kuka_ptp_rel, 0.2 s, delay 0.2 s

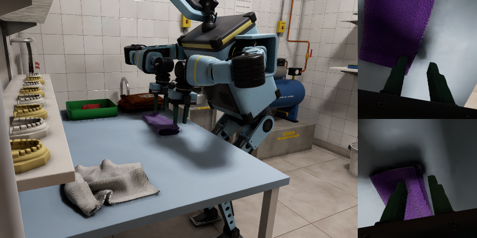R joints 117 18 -96 121 78 -88 20, 373 -26 808, 8 -2 -100, -99 10 -8, 32. L joints 116 51 -96 136 -105 85 -7, 376 187 807, 9 0 -100, -99 6 -9, 32. Torso joints 338. Base. Camera 885 1126 1129, -45 -85 -28, -89 46 3

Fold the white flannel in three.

R: PTP_REL {A1 1.27, A2 0.21, A3 2.13, A4 -0.94, A5 3.86, A6 -1.18, A7 -1.39}
R: GRIP(37.0)
L: PTP_REL {A1 2.99, A2 -0.02, A3 0.62, A4 -1.05, A5 5.01, A6 0.64, A7 -1.29}
L: GRIP(37.5)
